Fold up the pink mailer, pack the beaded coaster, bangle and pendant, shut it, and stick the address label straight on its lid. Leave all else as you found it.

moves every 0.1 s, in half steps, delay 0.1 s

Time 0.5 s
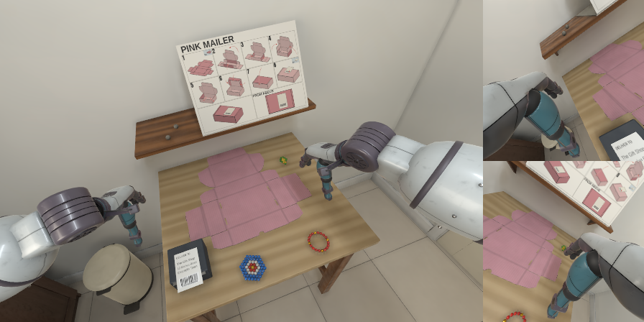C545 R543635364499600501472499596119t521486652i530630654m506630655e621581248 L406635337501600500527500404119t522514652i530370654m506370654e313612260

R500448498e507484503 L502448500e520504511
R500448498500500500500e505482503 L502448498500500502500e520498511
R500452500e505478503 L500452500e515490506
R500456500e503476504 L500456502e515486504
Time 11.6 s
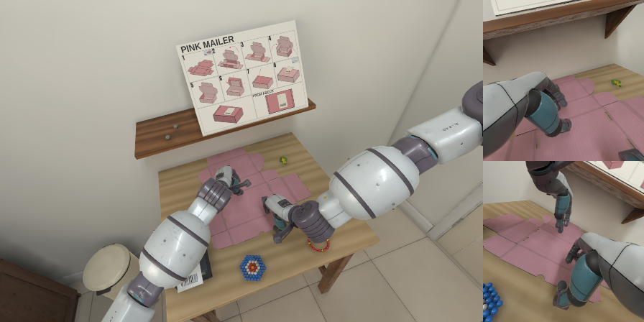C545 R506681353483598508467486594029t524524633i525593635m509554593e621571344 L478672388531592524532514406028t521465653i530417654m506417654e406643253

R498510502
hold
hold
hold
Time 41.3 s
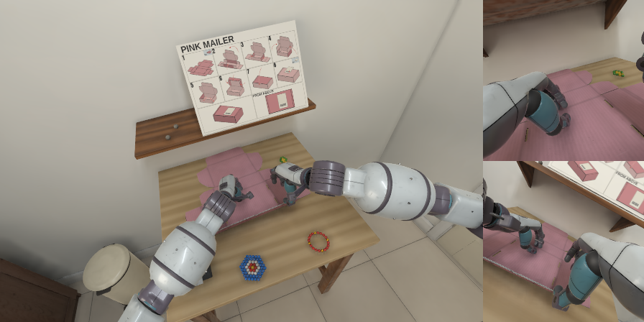C545 R517662372482598508465486593054t525511648i524611652m507560621e647637320 L478686390530591528532518407018t525456650i530419654m506416652e409650251

Rt497483501i505510501m499553521
Rt497493498i503506499m500528502
Rt497497499m500515499
hold
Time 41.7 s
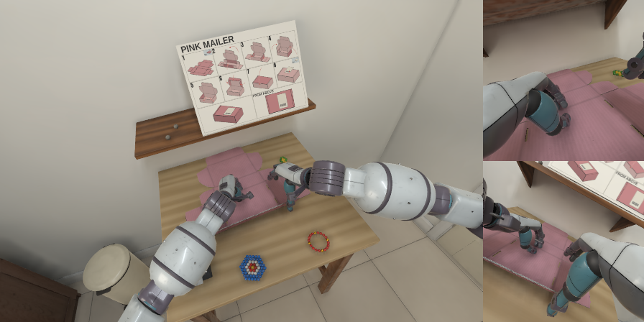C545 R517662372482598508465486593117t522488652i530629654m506623654e647637320 L478686390530591528532518407018t525456650i530419654m506416652e409650251

R510510515492500501500t499507501i500495501m500495500 L503536495
R544520534474502504500t500511501i500491501m500487500 L503496491
R568526546462502506500t500513501i500489501e546470487 L505454491493498497500e487478508
R559518537469500507500t500511500i500490500m500490500e539472490 L505414493t498506502i500499500e482464515
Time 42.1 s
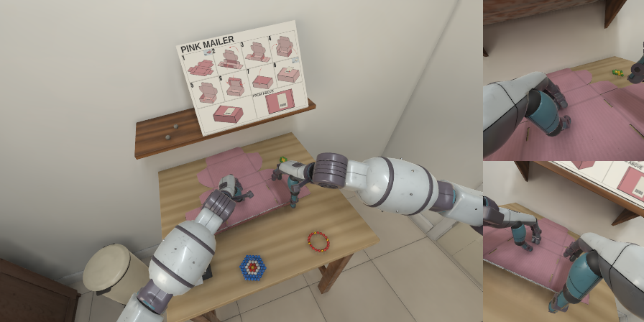C545 R522665376481598496466497594105t521495653i530622655m506619654e649636319 L478684388531592525532515406026t523464652i530419654m506415655e409649251

R537506518481500505500t500511500i500490500m500491500 L502392489498498498500t499503501i500497500m500499500e482458517
R515502506t500511500i500489500m500490500 L499398484498496500500e484460515
Rt500506500i500489500m500495500 L498434490e489472510
Rt500505500i500496500m500495500 L500476498
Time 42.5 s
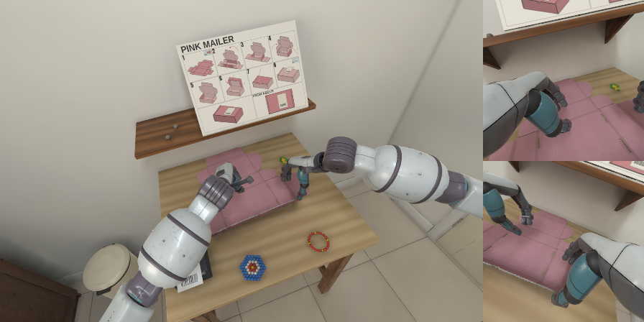C545 R529666379478596484466507594079t521509653i530609655m506607654e655632318 L479663386530592526534515407032t521468653i530417654m505416654e405642254

Rt500503500i500496500
Rt500506500i500497500
Rt500501500i500499500
R500498498t500503500i500498500m500498500 L500498498
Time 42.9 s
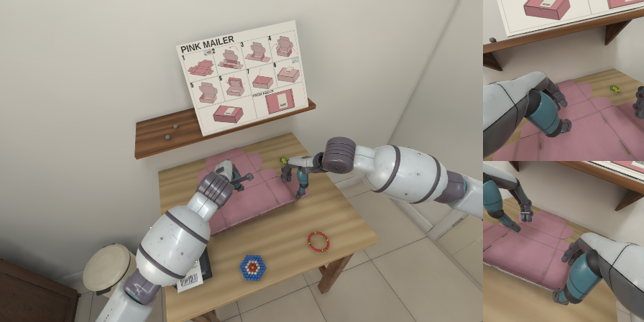C545 R529666380478596485466507594069t521514653i530603655m506604654e655632318 L479662386530592525534514407032t521468653i530416654m505415655e405640254

R501498496t500499500i500501500m500499500 L502492498
R503498493 L504486489
Ri500501500 L511488454503500506500
L515492417506498509500
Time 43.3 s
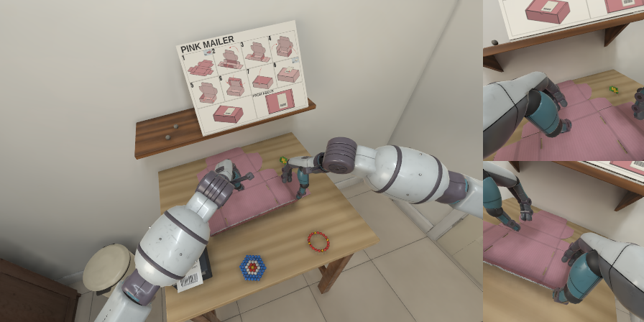C545 R529665379478596485466507594069t521514653i530603655m506603654e655632317 L479660384530592526534515407032t521468653i530416654m505415655e405640254

L520496398508498511500e471510446
L518498398504498510500i500499500e474504449
R500500500 L515510419488500502500e483496472
L513520441470500493500
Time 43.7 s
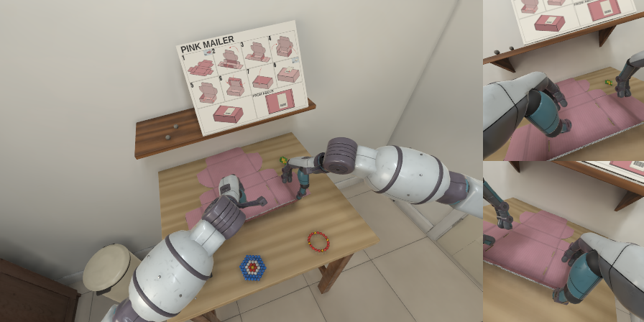C545 R529665379478596485466507594069t521513653i530604655m506603654e655632317 L483659364523593529535520408032t521468653i530416654m505415655e399641244

L510530460462500488500
L507534470462502488500t500499500m500501500
L504544487474502492500t500497500
L501554504t501493499i500503500m500502500
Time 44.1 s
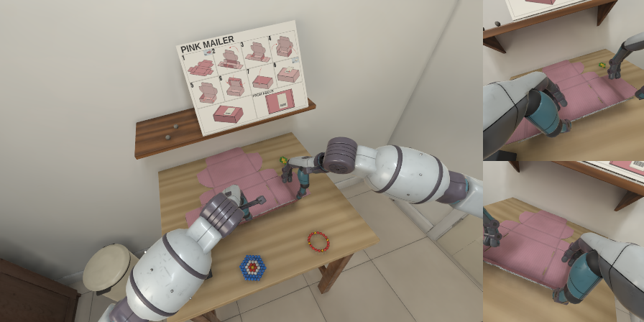C545 R529665379478596485466507594069t521513653i530604655m506603654e655632317 L485665355531595507535495406032t521468653i530415654m505416654e399640244

L500560512t500499500i500502500e507518495
L498556512t500497500m500502500e507514495
L499536508t500502500m500501500
hold
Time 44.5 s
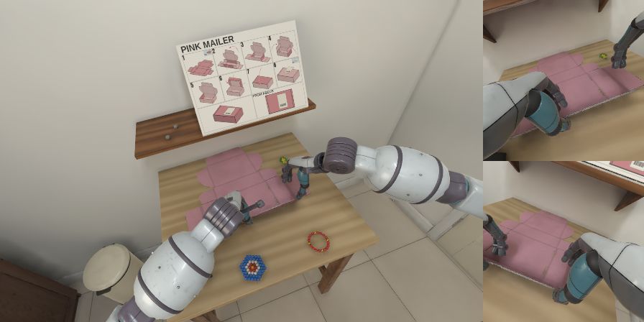C545 R529665379478596485466507594069t521513653i530604655m506603654e655632317 L485677357531595504534493406026t522464653i530417654m506418654e401644244

Lt500502500
hold
hold
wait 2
R500498498
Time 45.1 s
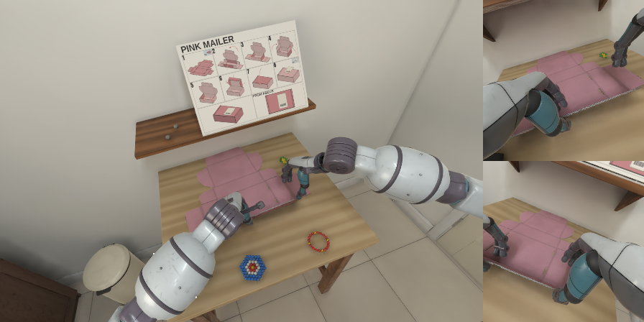C545 R529665379478596485466507594069t521513653i530604655m506603654e655632317 L485677357531595505534493406028t521466653i530417654m506418654e401644243

R501496496
R501496496
hold
hold
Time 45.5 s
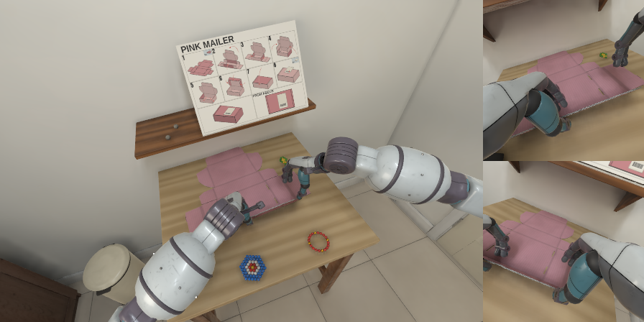C545 R529665378478596485466507594069t521513653i530604655m506603654e656631317 L485677357531595505534493406028t521466653i530417654m506418654e401644243

Li500499500m500501500
Lt500497500i500503500m500504500
Lt500496500m500505500
Lt500496500i500504500m500505500
Lt500496500i500504500m500505500
Lt500497500i500504500m500505500
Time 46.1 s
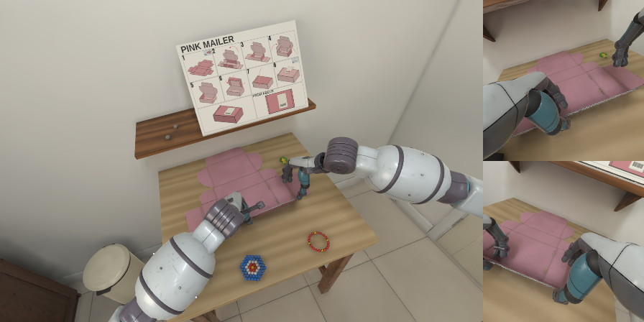C545 R529665378478596485466507594069t521513653i530604655m506603654e656631317 L485677357531595505534493406021t522463653i530420654m506423655e401644243

Lt500496500i500504500m500505500
Lt500496500i500504500m500505500
Lt500496500i500504500m500505500
Lt500496500i500504500m500505500
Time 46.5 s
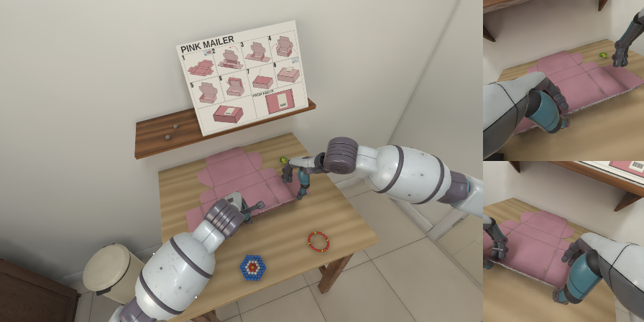C545 R529665378478596485466507594069t521513653i530604655m506603654e656631317 L485677357531595505534493406012t522459653i530425654m506429655e401644243

Lt500501500i500504500m500501500
Li500504500
Li500504500
Li500504500
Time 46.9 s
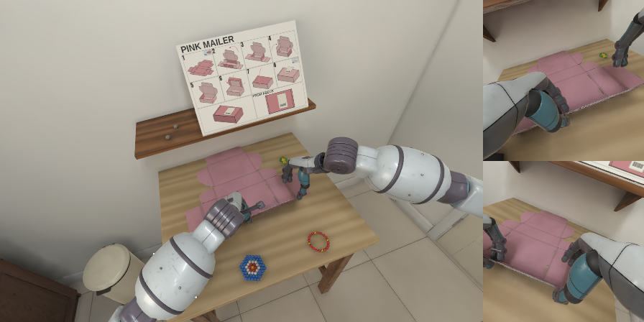C545 R529665378478596485466507594069t521513653i530604655m506603654e656631317 L485677357531595505534493406008t522459653i530430654m505431655e401644243

Li500505500
Lt500491498i500503498m500504498
Lt502481494i499509496m501507497
Lt503471489i499514492m501510495
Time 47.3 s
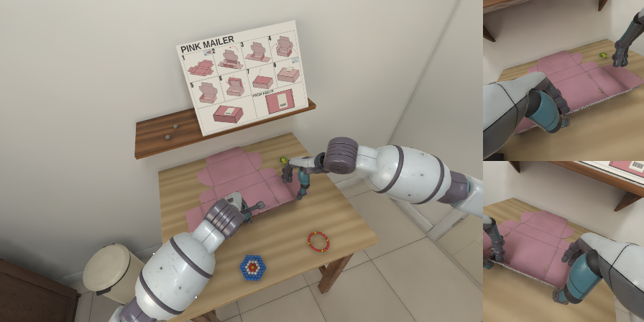C545 R529665378478596485466507594069t521513653i530604655m506603654e656631317 L485677357531595505534493406005t522459653i530435654m505431655e401644243

Li499515493m501511495
Lm501511495
Lt503477491
hold
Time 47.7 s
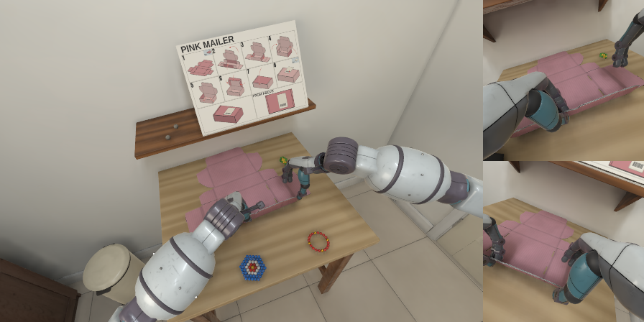C545 R529665378478596485466507594069t521513653i530604655m506603654e656631317 L485677357531595505534494406000t522453652i529436653m506433654e401644243

Lm500510495
hold
R510500498 L510502498
R524500498 L524502496
R534500497 L536502494
R536502496 L538502496
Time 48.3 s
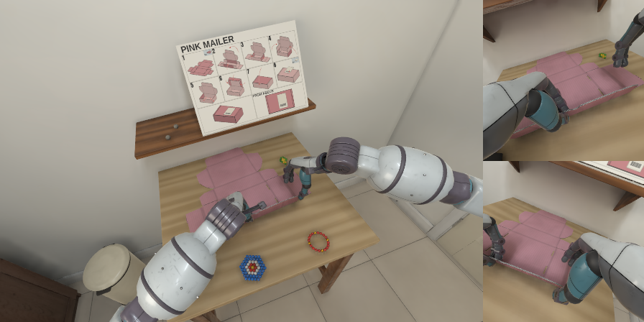C545 R531665378478596485466507594069t521513653i530604655m506603654e658631316 L487677357531595505534494406000t522453652i529436653m506433654e402645244

R536502496 L538502496
R534500497 L536502496
R524498498 L526502498
L512502500
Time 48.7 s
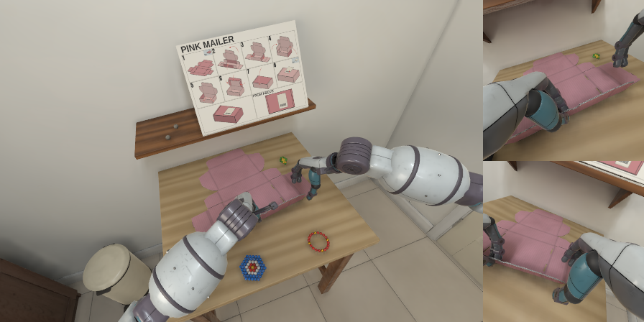C545 R539665377478596485466507594069t521513653i530604655m506603654e664628312 L494677356531595505535494406000t522453652i529435653m506434654e406648247

hold
R500502500
hold
L500506500
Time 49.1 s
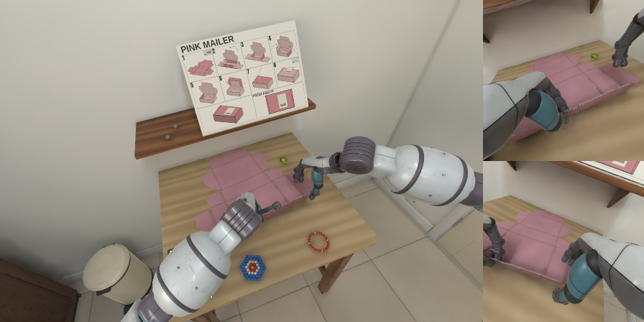C545 R540665377478596485466507594069t521513653i530604655m506603654e665628312 L496677356531595505534493406000t522453652i529435653m506434654e406648248

L500512500
L500514500
L500516500
L500518502
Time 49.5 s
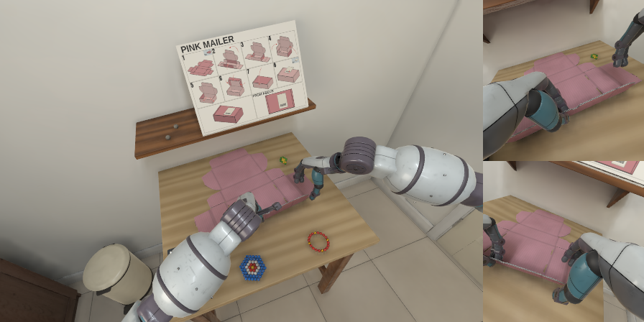C545 R540664377478596485466507594069t521513653i530604655m506603654e665628311 L496677356531595505534494406000t522454652i529436653m506434653e406648248

hold
hold
R489530510498496500500 Lt502476490
R481560519498492498500 L500518500
R477576522496490499500e471526511 L500520502
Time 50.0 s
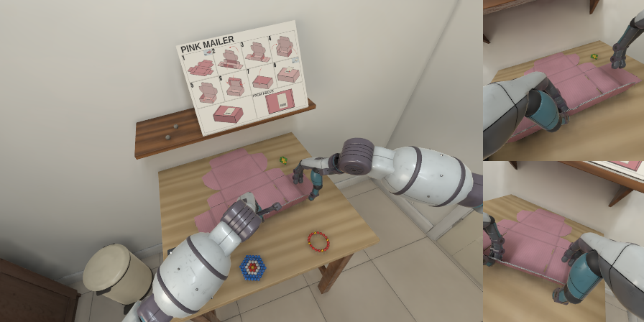C545 R539668378478596484464508593069t521513653i530604655m506603654e665629312 L496677356531595506534494406000t522454652i529436653m506435653e407648248

R478568526496490499500e472520513
R477542534493490497500 L500520500
R475516544493486497500
R465498546495480497500
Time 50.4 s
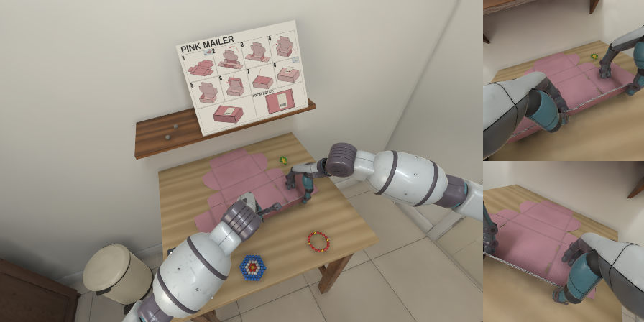C545 R534679383482596478457513589070t521513653i530604655m506603654e658634315 L496677356531595506534494406000t522454652i529437652m506435653e407649248

R456492539498476498500
R446490527500472500500
R442492515502470500500
R439494501502470500500
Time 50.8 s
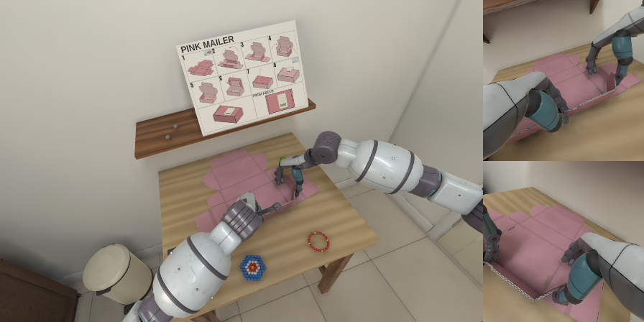C545 R525678390488596473441514579071t521511653i530604655m506603654e646634322 L496677356531595506534494406000t522454652i529437652m506435653e407649248

R442498489500470500500
R446502478500470502500t501502500
R451504471500470502500e464500516
R456506462498470500500t502503500
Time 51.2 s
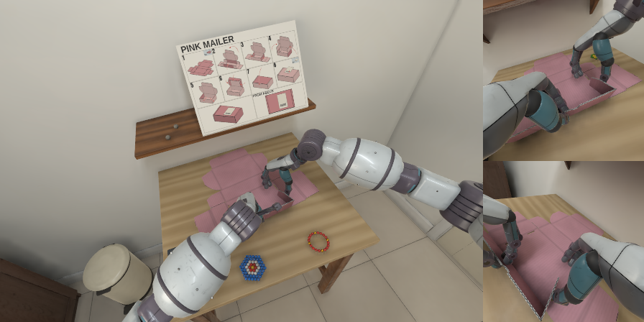C545 R513677386494596472424514564071t520512653i530604655m506603654e635635327 L496678356531595506534494406000t522454652i529437652m506435653e407649248

R464504461498472500500
R478506473500482500500
R493504493500494500500
hold
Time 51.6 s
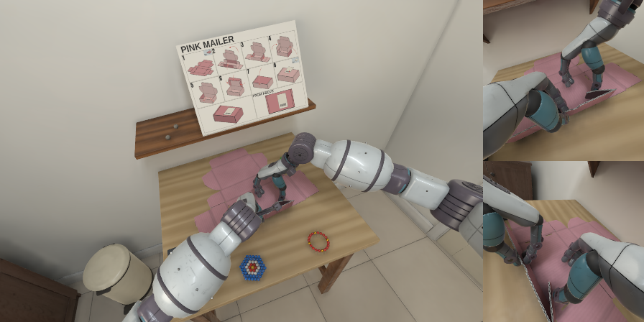C545 R507678380499596472415514551069t521514653i530604655m506603654e630635329 L496678356531595506534494406000t522454652i529437652m506435653e407649248

Rt501500501
Rt501499501
hold
Rt501498500
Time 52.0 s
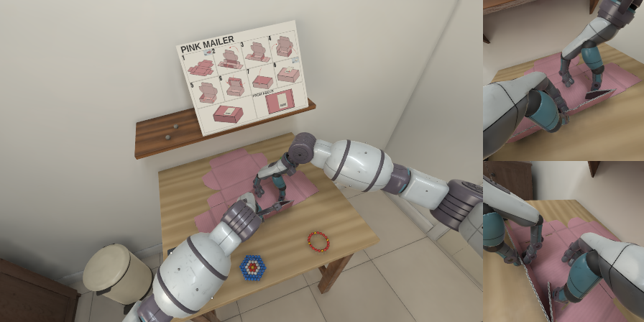C545 R507678380498596471415514551068t522514654i530604655m506603654e630635329 L496678356531595506534494406000t522454652i529437652m506435653e407649248

R498504502
hold
Rt500498500
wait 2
R518466513509494509500t500498499
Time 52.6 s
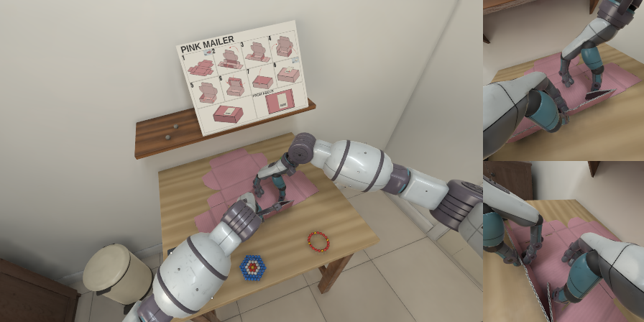C545 R507678380498596471415514551070t522513654i530604655m506603654e630635329 L496678356531595506534494406000t522454652i529437652m506435653e407649248

R534432525521488519500
R536426539526480524500
R524448547522474525500t500501500
R513462557520468525500
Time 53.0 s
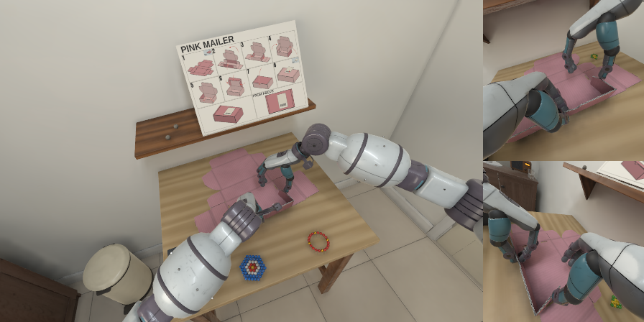C545 R513666385488598484409496542071t522511653i530604655m506603654e638633327 L496678356531595506534494406000t522455652i529437652m506435653e407649248

R510468561520466525500
R510468561520466525500
R511472559520466525500 L500516500
R513496559518464523500 L498500502
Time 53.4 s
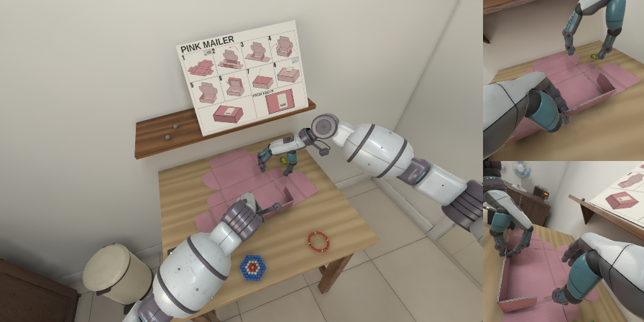C545 R514658398473596494405474516070t522513653i530604655m506603654e637634327 L496678356531595506534494406000t522455652i529437652m506435653e407649248

R518520562516462522500 L497480505
R520532562513462520500 L497462509
R522530561513462520500 L497452509
R521530557513462520500 L499452504e495476519
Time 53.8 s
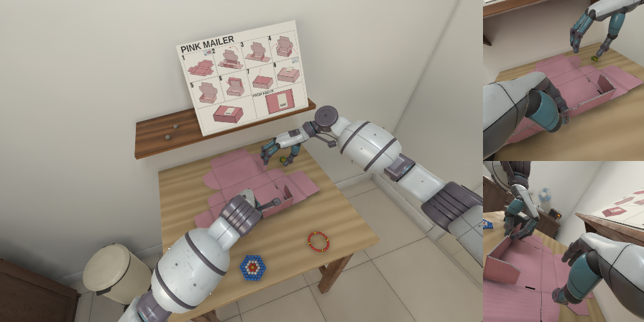C545 R518661411458591496410458487070t522513653i530604655m506603654e627638329 L496672357531595505535493406000t522454652i529436653m506435653e407647249

R519530554513464518500 L498456502
R510542535510476511500 L497456505
R500558514504490501500 L497456505
R498570500e478506499 L499466504
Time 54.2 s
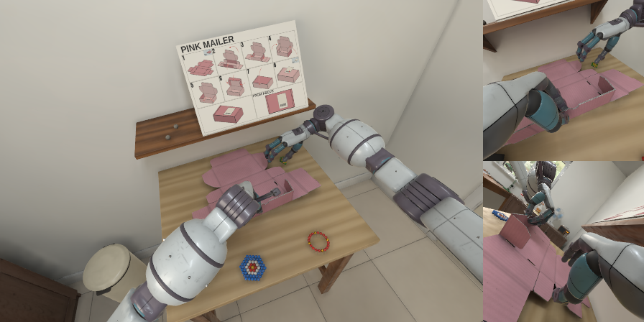C545 R520669420448585492422449465070t522513653i530604655m506603654e609635335 L495663358531595505535493406000t522454652i529436653m506435653e406643253

R498566498e482508499
R489544496e487510496
R474520488e493514495
R465506483e497514494
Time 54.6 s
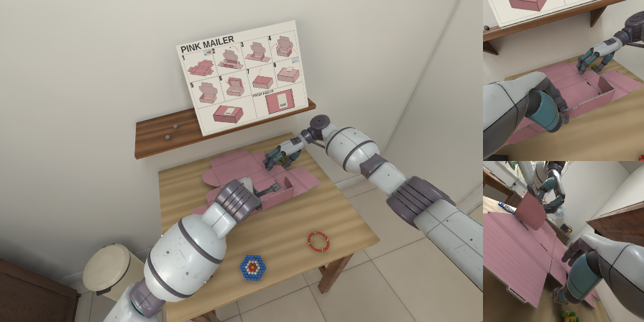C545 R519679419449586492421450465069t521514653i530604655m506603654e604636334 L495660358531595505535493406000t522454652i529436653m506436653e406641254

R463506482e495514495
R474506488t500498501
R487506494
Rt501499501
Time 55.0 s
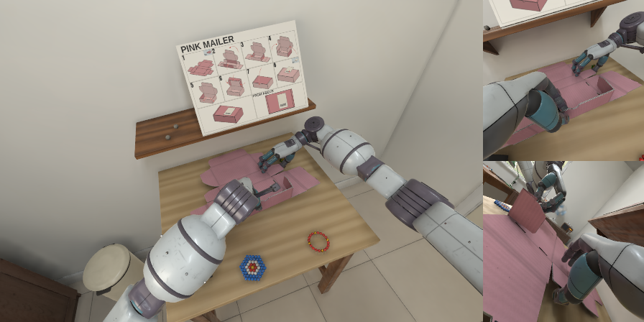C545 R513679417450586493420451464070t521512653i530604655m506603654e604638334 L495660358531595505535493406000t522454652i529436653m506436653e406641254

hold
hold
R493512497503500495500t502500500 L502514500
R491514495510500484500 L502534498
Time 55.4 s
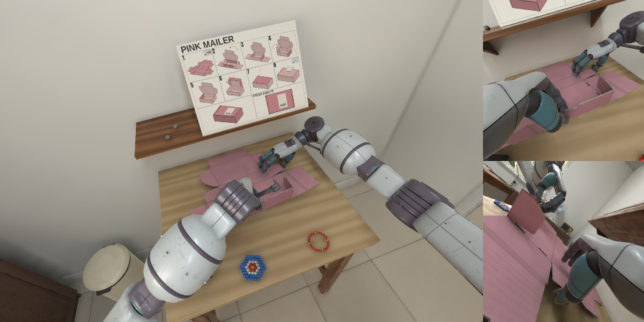C545 R513679417450587493420451464070t521512653i530604655m506603654e604638334 L495660358531595505535493406000t522454652i529436653m506436653e406641254

R489516494515502477500 L501548496
R487516492517502477500 L501548496e499516484
R489518494515502477500 L503548495e499514484
R491518493515500477500 L503548495
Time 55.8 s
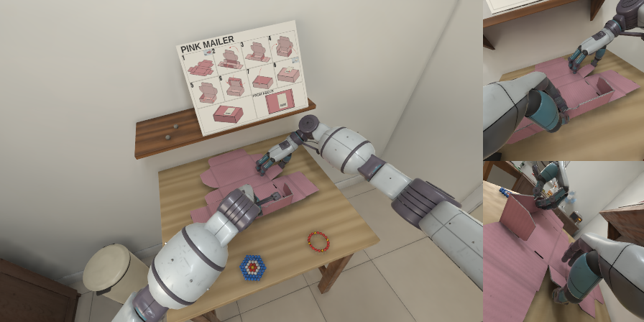C545 R512681416465594504413470461069t521513653i530604655m506603654e608637334 L495669357531595505535493406000t522454652i529436653m506436653e406645251

R491518493514500475500 L503550495
R491518493514502475500 L503550495
R493514497512502484500t501498500 L504538497
Rt502498500
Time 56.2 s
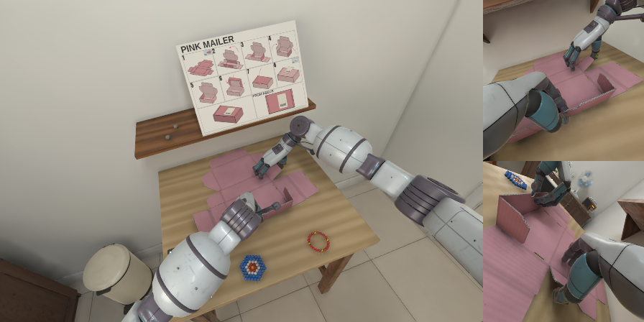C545 R510684415483597515409490459070t521513653i530604655m506603654e610635334 L495677356531595505534494406000t521454652i529437652m506435653e407648248

hold
R500506502498500500500
hold
Rt502498501
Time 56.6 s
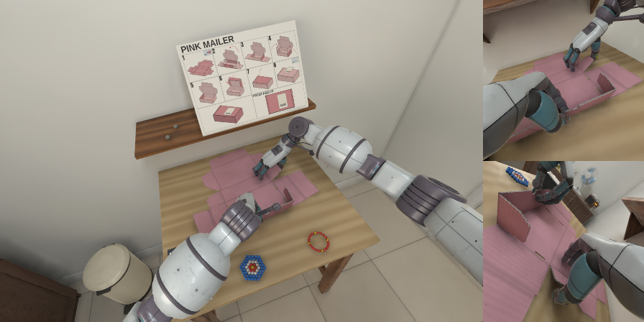C545 R510684415484597516409492459070t521513653i530604655m506603654e610635334 L496677356531595506534494406000t521454652i529437652m506435653e407649247

R491500497507500493500
R476494490515500481500e504480510
R463488484518500471500
R454486481517500467500t500502500i500499500m500499500
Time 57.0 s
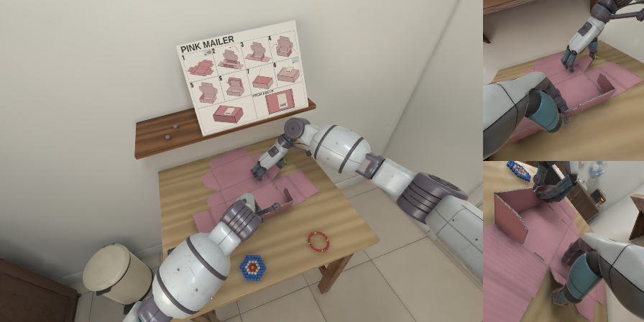C545 R508683414493597523409503459073t522509654i530603655m506603654e610633335 L496678356531595506534494406000t521455652i529437652m506436653e406649247

R448488480514500472500t500510500i500494500m500497500
R446492480511502478500t500517499i500490499m500495499
R448498480t499501499i500502499m500502500
R451504481497500505500i500505500m500503500
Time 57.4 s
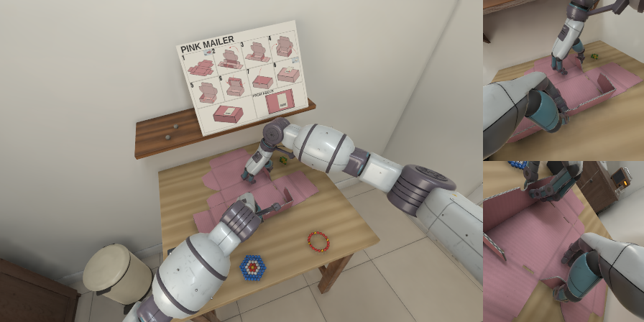C545 R498681409511594532411524460058t522519653i530596654m506599654e603628339 L496678356531595506534494406000t521455652i529437652m506436653e407649247

R459512484491500520500t499492500
R472516488487500530500t500496500
R485512494490500524500t500498500
hold
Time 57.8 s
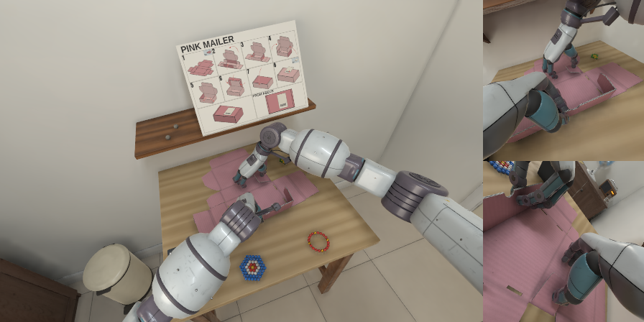C545 R490682406497597525409508459072t521510653i530603655m506603654e600632337 L496678356531595506534494406000t521455652i529437652m506436653e407649247

R496504503499500504500t500501500
Rt500502500
Rt500503500
R505496505498500502500t501504500
